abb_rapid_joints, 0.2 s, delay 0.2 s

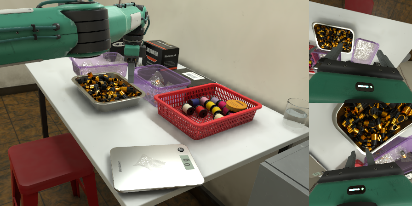R joints 94 3 -98 51 98 -86 79, 741 10 118, 1 0 -100, 52 85 0, 32. L joints 116 48 -103 90 107 -97 41, 621 310 285, 0 0 -100, 0 100 0, 110. Torso joints 515. Camera 271 -789 470, 53 73 -43, 83 -55 8
T_ROB_R: MoveAbsJ [94.0,2.9,-98.1,50.8,97.7,-85.9,79.1], vmax, fine, tool0;
T_ROB_R: g_MoveTo 31.7;
T_ROB_L: MoveAbsJ [116.0,48.0,-102.5,89.7,107.0,-97.0,40.8], vmax, fine, tool0;
T_ROB_L: g_MoveTo 110.0;
Set_torso [514.9];

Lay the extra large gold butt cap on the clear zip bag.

T_ROB_R: MoveAbsJ [90.5,-9.3,-98.4,31.8,97.1,-84.7,76.6], vmax, fine, tool0;
T_ROB_L: MoveAbsJ [116.0,47.9,-102.5,89.7,107.1,-97.0,41.0], vmax, fine, tool0;
